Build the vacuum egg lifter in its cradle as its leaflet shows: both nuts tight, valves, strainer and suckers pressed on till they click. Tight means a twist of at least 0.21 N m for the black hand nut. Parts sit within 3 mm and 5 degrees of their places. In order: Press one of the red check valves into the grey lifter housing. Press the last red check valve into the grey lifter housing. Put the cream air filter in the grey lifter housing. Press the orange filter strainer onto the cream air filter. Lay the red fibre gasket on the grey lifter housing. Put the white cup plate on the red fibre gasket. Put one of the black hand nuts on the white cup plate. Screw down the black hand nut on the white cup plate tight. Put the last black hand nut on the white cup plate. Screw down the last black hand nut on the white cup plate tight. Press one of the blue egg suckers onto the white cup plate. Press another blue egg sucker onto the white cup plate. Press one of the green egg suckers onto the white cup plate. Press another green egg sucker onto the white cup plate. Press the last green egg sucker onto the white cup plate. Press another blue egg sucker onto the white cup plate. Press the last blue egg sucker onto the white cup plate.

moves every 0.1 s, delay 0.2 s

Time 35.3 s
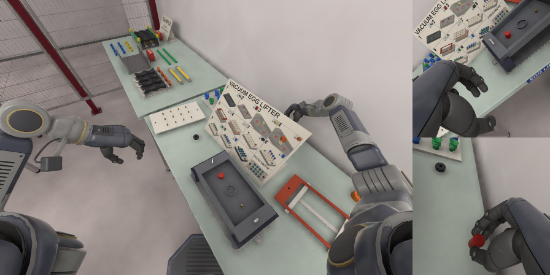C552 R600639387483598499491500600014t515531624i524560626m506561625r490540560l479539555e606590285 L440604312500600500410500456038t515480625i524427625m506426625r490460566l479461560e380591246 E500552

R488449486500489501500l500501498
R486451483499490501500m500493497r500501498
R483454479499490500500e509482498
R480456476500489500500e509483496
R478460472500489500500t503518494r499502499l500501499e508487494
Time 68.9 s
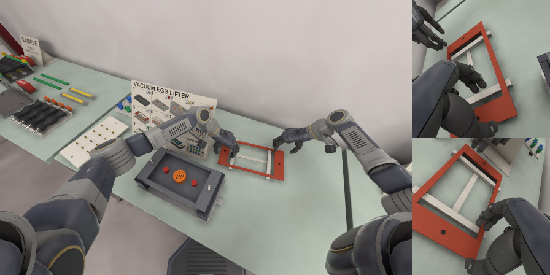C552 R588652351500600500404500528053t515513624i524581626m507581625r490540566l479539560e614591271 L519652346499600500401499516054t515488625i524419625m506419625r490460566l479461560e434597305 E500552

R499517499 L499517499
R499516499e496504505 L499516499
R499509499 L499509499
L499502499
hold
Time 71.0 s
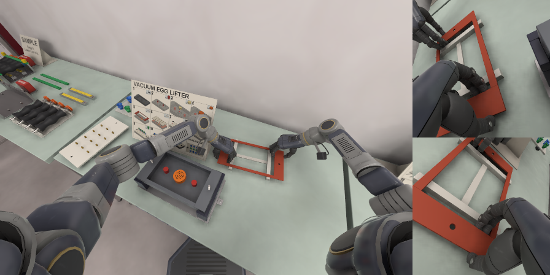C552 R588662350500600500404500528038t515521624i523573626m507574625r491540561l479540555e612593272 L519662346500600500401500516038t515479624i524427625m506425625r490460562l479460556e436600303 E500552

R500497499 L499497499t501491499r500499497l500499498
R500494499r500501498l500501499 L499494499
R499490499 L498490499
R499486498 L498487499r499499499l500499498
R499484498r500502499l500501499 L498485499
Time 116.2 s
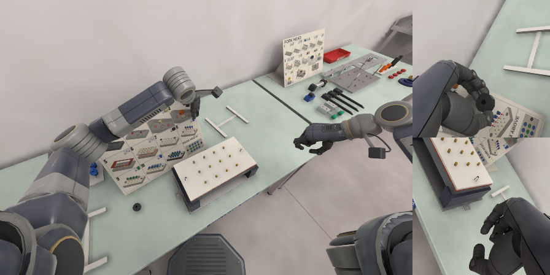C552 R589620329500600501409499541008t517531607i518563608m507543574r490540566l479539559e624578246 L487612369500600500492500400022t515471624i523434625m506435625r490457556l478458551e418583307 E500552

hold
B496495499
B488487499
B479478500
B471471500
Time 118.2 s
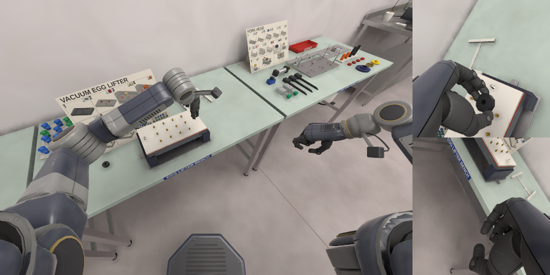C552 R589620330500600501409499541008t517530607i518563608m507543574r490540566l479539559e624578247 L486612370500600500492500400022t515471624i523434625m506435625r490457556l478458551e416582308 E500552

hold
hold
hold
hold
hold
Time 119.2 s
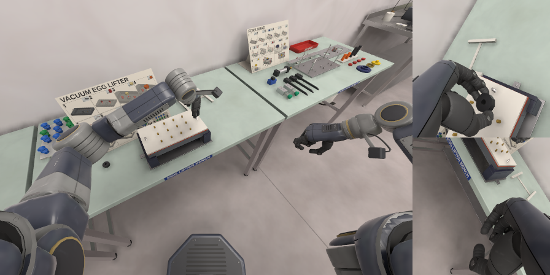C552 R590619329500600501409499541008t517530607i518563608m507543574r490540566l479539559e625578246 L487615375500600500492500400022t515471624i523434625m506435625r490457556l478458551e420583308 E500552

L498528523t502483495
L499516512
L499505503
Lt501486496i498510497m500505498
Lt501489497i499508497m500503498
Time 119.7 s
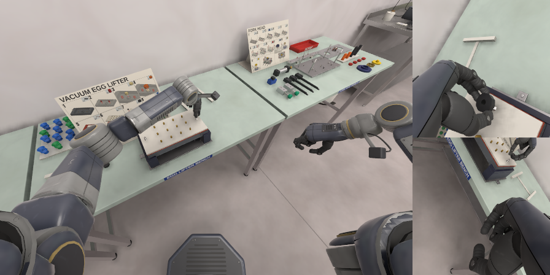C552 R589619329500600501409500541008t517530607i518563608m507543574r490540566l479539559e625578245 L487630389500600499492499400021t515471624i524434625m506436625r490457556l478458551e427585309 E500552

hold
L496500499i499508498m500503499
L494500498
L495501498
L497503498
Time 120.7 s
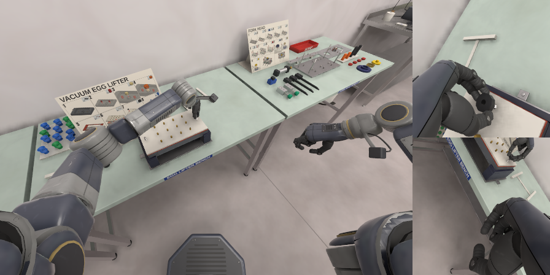C552 R589619329500600501409499541008t517530607i518563608m507543574r490540566l479539559e625578246 L486632390500600500492500400022t514471624i524434625m506435625r490457556l478458551e426587309 E500552

L499505499
L499504499
L499503499
hold
hold
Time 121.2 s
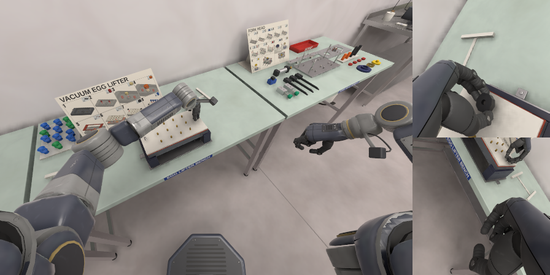C552 R589619329500600501409499541008t517530607i518563608m507543574r490540566l479539559e625578246 L486636390500600500492500400021t514471624i524434625m506435625r490457556l478458551e426588308 E500552

L498500499500517500500t502488497e490494499
L498500499500533500500
L498500499500539500500t502487497i498509498m500504499
L498500499500539500500t502485496i498511497m500505499
L498500499500539500500t501483495i498512496m500506498
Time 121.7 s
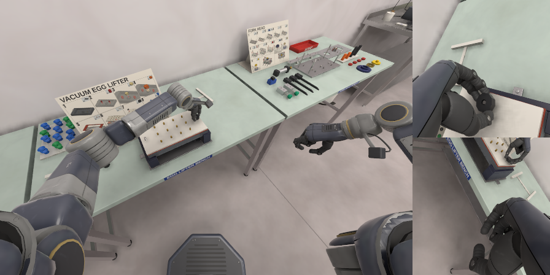C552 R589620329500600501409499541008t517530607i518563608m507543574r490540566l479539559e624578246 L486636390499600500469500405021t515471624i524434625m506436625r490457556l478458551e423587307 E500552

L499500499500533500500i499513496
L499500499500518499500
L499500498500506499500
Lt499488497i498510497m500503499
hold
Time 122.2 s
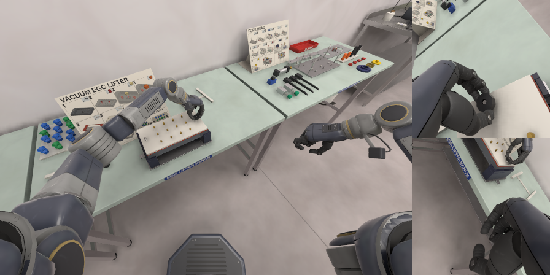C552 R589620329500600501409499541008t517530607i518563608m507543574r490540566l479539559e624578246 L485636390500600501421500439020t516471624i524434625m506436625r490457556l478458551e425587308 E500552

Lt500493498i499506498m500502499
Lt501499500i500501500m500501500
Lt501501500i501499500m500499500
Lt500502500i500498500m500498500
Lt500503500i500497500m500497500
Lt500506500i500494500m500494500r500501501l500501501
Lt500511500i500490500m500488500r500500503
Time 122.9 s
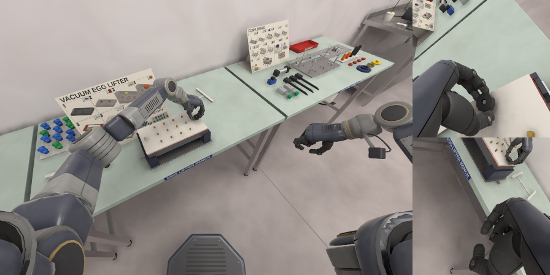C552 R589619329500600501409499541008t517530607i518563608m507543574r490540566l479539559e625578246 L486636390500600500421500439025t516473624i524432625m506434625r490457556l478458551e425587308 E500552

L499499499500500500500i500493500m500490500r500501504l501502505
Lt499506500l501501503
Lr500503504l501502504
Lr500502504l501501503
Lr500501505
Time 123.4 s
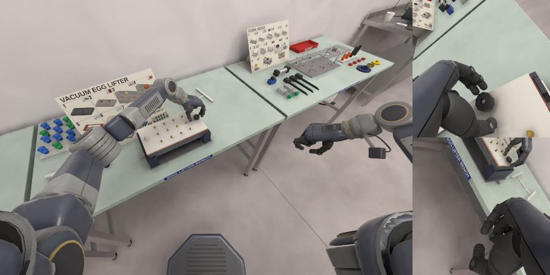C552 R590619329500600501409499541008t517530607i518563608m507543574r490540566l479539559e625578246 L486636390500600500420500439047t516484624i524422625m506422625r490458560l478460555e425587308 E500552

L499498499r500500502l500500502
L500497499r500500502
L503497500l500500501
L509498504l500499501
L510499509
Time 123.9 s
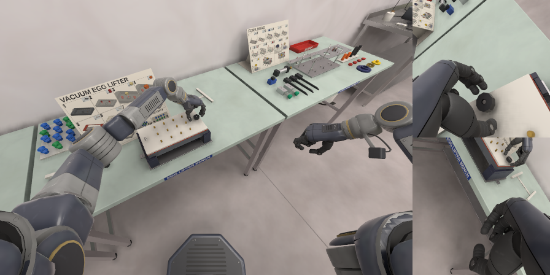C552 R590619329500600501409499541008t517530607i518563608m507543574r490540566l479539559e625578246 L486636390500600500421500439048t515485624i524422625m506422625r490460565l479462558e425586308 E500552

L504499511
L500499511
L502499511t500496500
L506498510t500494500
L511499506t500493500
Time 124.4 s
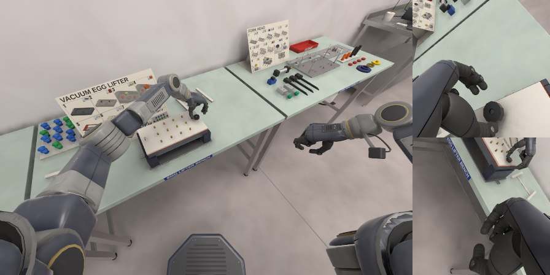C552 R590619329500600501409499541008t517530607i518563608m507543574r490540566l479539559e625578246 L489636395500600500420500439052t515489624i524422625m506422625r490460566l478461559e432584312 E500552

L514499501t501492500
L514499495t503491500
L512499490t506492500e499500501
L509499486t509494500
L504500483t511500500
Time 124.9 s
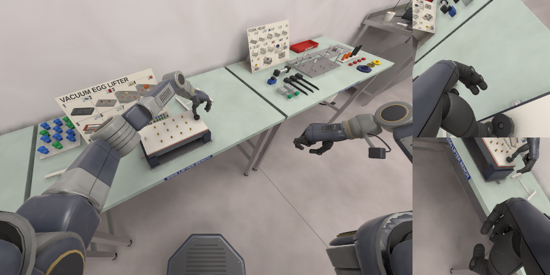C552 R590620329500600501409500541008t517530607i518563608m507543574r490540566l479539559e625578245 L493636398500600500420500440048t509485624i524422625m506422625r490460566l478461559e439581313 E500552

L496501483t509505501
L490502486t505508501
L486501491t501509501
L485501496t497510501
L484501502t495510501
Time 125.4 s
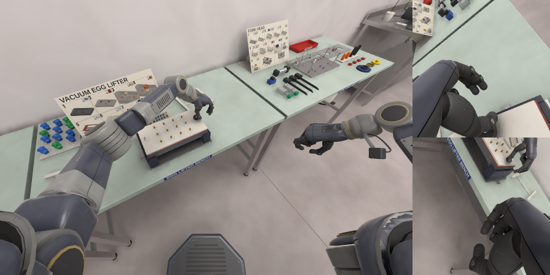C552 R589619329500600501409499541008t517530607i518563608m507543574r490540566l479539559e624578246 L495635392500600501420500440040t521477624i524422625m506421625r490460566l478461559e432584312 E500552

L486501506t493508501
L489500510t492505500
L495500512t491501500
L501499512t492498499
L506499509t496497499
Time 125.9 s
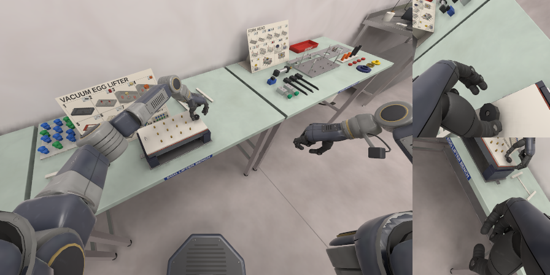C552 R589619330500600501409499541008t517530607i518563608m507543574r490540566l479539559e625578246 L489636394500600500421500439054t519491625i524422625m506421625r490460566l478461559e431584311 E500552

L510499504t499495500
L512499500t501495500
L513499495t503494500
L511499491t506493500
L508499487t509493501
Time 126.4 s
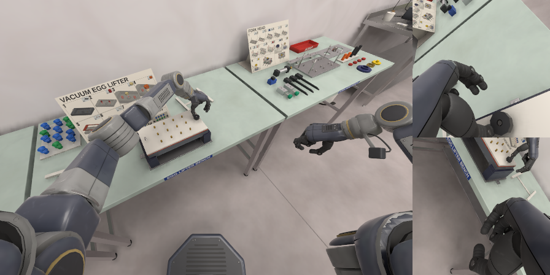C552 R590619329500600501409500541008t517530607i518563608m507543574r490540566l479539559e625578245 L493636398500600500420500439052t508489624i524422625m506421625r490460566l478461559e439581313 E500552

L505499484t512495501
L500500482t514500502e485505496
L494501482t515507502
L486502487t511512502
L482502495t505514501
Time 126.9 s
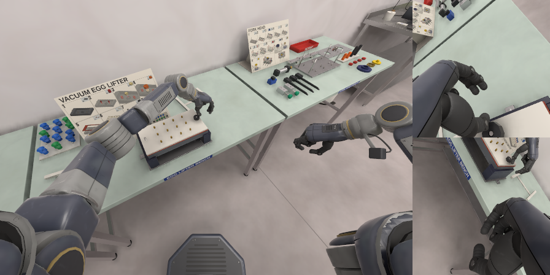C552 R589620329500600501409499541008t517531607i518563608m507543574r490540566l479539559e624578245 L496635393500600501420500440035t511472623i524422625m506421625r490460566l478461559e434583311 E500552

L484501502t501511500
L487501506t498509500
L491500510t497505500
L497499511t496502500
L503499510t495499500
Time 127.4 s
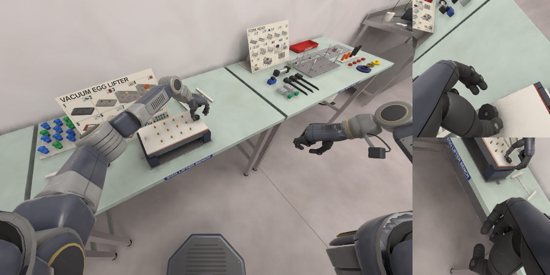C552 R590619329500600501409500541008t517530607i518563608m507543574r490540566l479539559e625578246 L489636393500600500421500439053t523490624i524422625m506421625r490460566l478461559e431584311 E500552

L506499508t494496500
L510499505t493492500
L513499502t495489500
L514499497t498488500
L513499491t503487501
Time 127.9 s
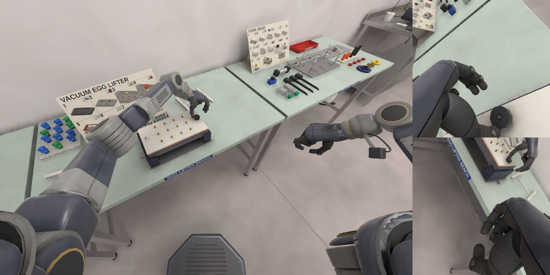C552 R590619329500600501409500541008t517530607i518563608m507543574r490540566l479539559e625578246 L491636398500600500420500439057t514494624i524422625m506421625r490460566l478461559e438581314 E500552

L510499486t507489501
L505499483t511492501
L498501482t512500501
L492502485t511507501
L486502489t507511501e486503497
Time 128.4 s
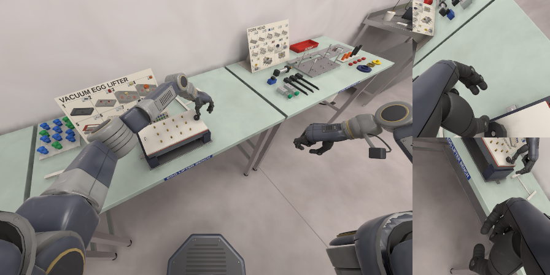C552 R589620329500600501409499541008t517530607i518563608m507543574r490540566l479539559e624578245 L496636395500600501420500440037t509474623i524422625m506421625r490460566l478461559e436583312 E500552

L483502495t503514501e488500497
L483501501t498514501
L486501506t495512501
L489501510t494509501
L495500512t493504500
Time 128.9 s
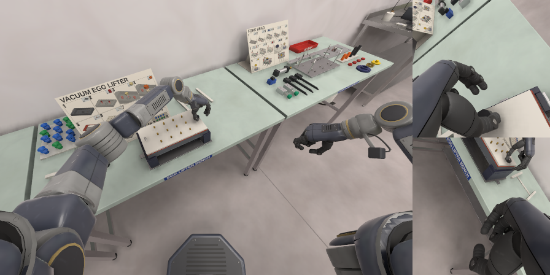C552 R589619329500600501409499541008t517531607i518563608m507543574r490540566l479539559e624578246 L491636391500600500420500439045t524482624i524422625m506421625r490460566l478461559e429584311 E500552

L502499511t492499500
L506499509t495495500
L510499505t497492500
L512499500t500492500
L513499496t502490499
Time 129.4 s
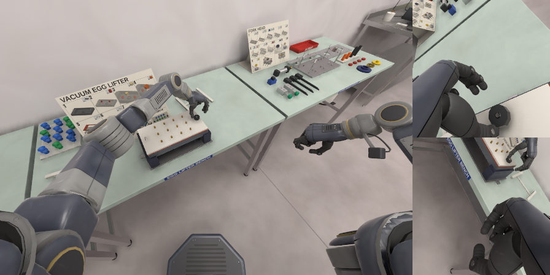C552 R590620329500600501409500541008t517530607i518563608m507543574r490540566l479539559e625578246 L490636397500600500420500439055t513492625i524422625m506421625r490460566l478461559e436581313 E500552

L512499491t506490500
L510499486t509491500
L506499483t512494500
L499501482t513501501
L491501484t511507502
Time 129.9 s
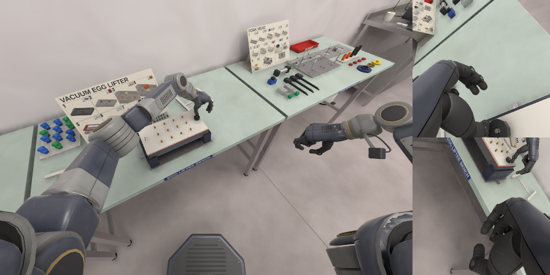C552 R590620329500600501409500541008t517530607i518563608m507543574r490540566l479539559e625578245 L495636396500600501420500440042t506479623i524422625m506421625r490460566l478461559e438582312 E500552

L485502490t506510502
L483502495t502512502
L483502501t497511501
L487500506t496509500
L490500510t494506500
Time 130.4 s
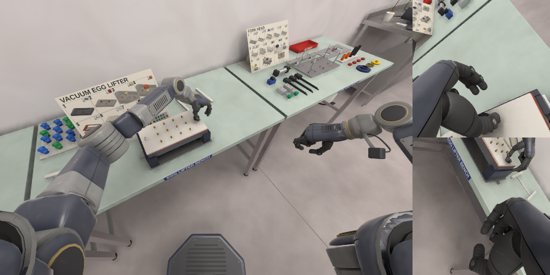C552 R589619329500600501409499541008t517530607i518563608m507543574r490540566l479539559e624578246 L492636391500600500420500439043t524480624i524422625m506421625r490460566l478461559e430585311 E500552

L495499512t493502500
L501499511t492498500
L506499508t494496500
L510499505t496494499
L512499501t499494500
